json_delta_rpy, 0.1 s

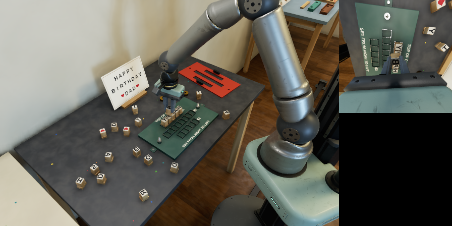R 314 -371 90, 0 0 -100, 66 -75 0, 21. Base. Camera 594 367 786, -26 -69 -68, -93 36 0

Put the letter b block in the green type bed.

{"arm": {"position": {"x": -27.2, "y": -6.0, "z": -3.0}, "rotation": {"roll": 0.1, "pitch": 0.3, "yaw": -2.6}, "grip": 0.00}}
